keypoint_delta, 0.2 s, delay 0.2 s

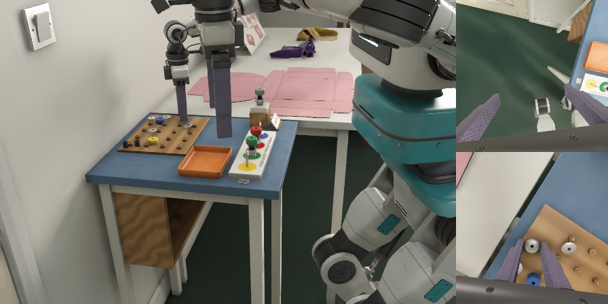R -166 538 1351, 0 100 0, 19 0 -98, 34. L -27 303 754, 0 100 0, -12 0 99, 128. Base. Camera 561, -2 45 89, 100 4 0

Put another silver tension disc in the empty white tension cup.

R500502500503500487498500513 L500500500 B500500500
